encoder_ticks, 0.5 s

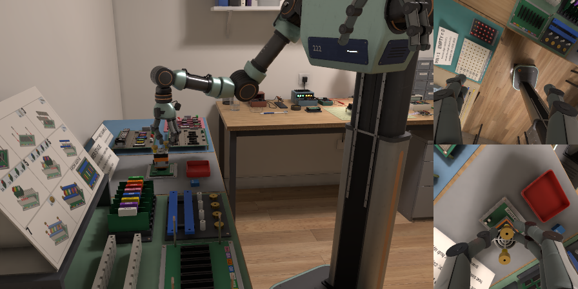R joints 23 22 82 22 -105 -123, 524 -387 110, 0 0 -100, -49 87 1, 25, tips 0 -22 145, 12 20 146, -12 21 147. L joints -2 146 113 -36 69 -77, 411 362 495, 0 0 -100, 0 -100 0, 126, tips 0 75 145, 12 -74 147, -12 -74 147. Torso joints 806. Base. Camera 948 782 526, -45 -83 -33, -88 48 0
2304,2302,2979,2293,853,654,25,0,-22,145,12,20,146,-12,21,147,2028,3714,3333,1637,2837,1175,126,0,75,145,12,-74,147,-12,-74,147,806,0,0,2048

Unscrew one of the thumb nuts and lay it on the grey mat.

2297,2304,2989,2297,853,1411,25,0,-22,145,12,21,146,-12,21,146,2028,3714,3333,1637,2837,1175,126,0,75,145,12,-74,147,-12,-74,147,806,0,0,2048
